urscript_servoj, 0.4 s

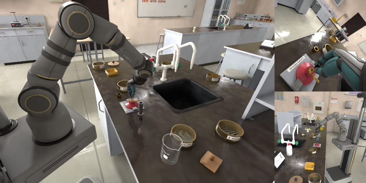R joints 31 27 8 108 43 54 -119, 449 -60 77, 0 0 -100, 40 92 0, 0, tips 13 32 104, 21 48 106, 5 43 104. Torso joints 570. Camera -61 -490 503, 68 52 -52, 62 -78 2
servoj([0.5418, 0.4718, 0.1350, 1.8825, 0.7451, 0.9497, -2.0802])
rq_move(254)
set_thumb([0.013, 0.032, 0.104])
set_index([0.021, 0.048, 0.106])
set_middle([0.005, 0.043, 0.104])
set_torso([0.570])

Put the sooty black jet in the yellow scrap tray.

servoj([0.5410, 0.4449, 0.1319, 1.8772, 0.7345, 0.9757, -2.0565])
rq_move(255)
set_thumb([0.014, 0.046, 0.099])
set_index([0.018, 0.036, 0.101])
set_middle([0.005, 0.040, 0.102])
